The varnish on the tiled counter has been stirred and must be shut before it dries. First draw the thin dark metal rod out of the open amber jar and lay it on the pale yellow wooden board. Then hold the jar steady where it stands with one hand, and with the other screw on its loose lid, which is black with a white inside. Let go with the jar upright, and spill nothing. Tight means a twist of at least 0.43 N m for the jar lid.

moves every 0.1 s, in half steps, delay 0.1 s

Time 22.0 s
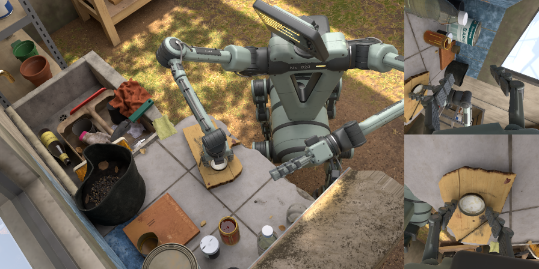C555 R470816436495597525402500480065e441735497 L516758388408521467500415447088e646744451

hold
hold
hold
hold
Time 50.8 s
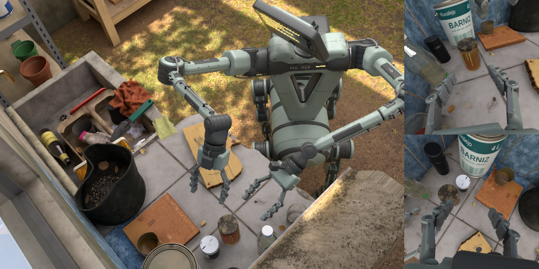C555 R465780387477586455411500546085e438746487 L500803384428548449443501582080e622750441

hold
hold
hold
hold
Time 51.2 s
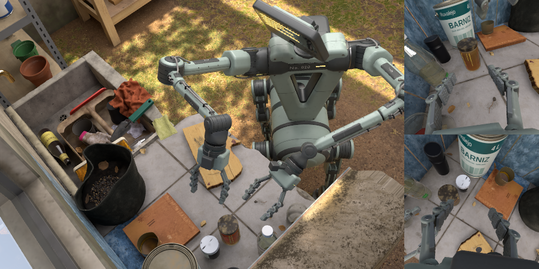C555 R465780387477586455411500546085e438746487 L500803384428548449443501582080e622750441

done
